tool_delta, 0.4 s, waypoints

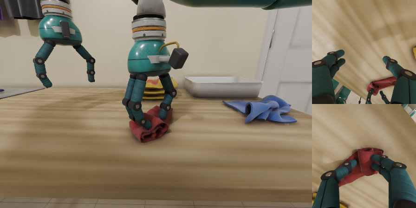R -5 110 266, 4 100 4, -77 6 -64, 34, tips 0 -26 146, 12 25 147, -12 25 146. L -236 43 376, 1 100 0, 69 -1 72, 91, tips 0 54 146, 12 -54 147, -12 -54 147. Base. Head 0 17. Camera 926, 0 30 96, 100 0 0

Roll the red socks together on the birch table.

R493499497467504494503t500498500i500502500m500502500 L500500500500500500501t500500500i500500500m500500500 B500500500
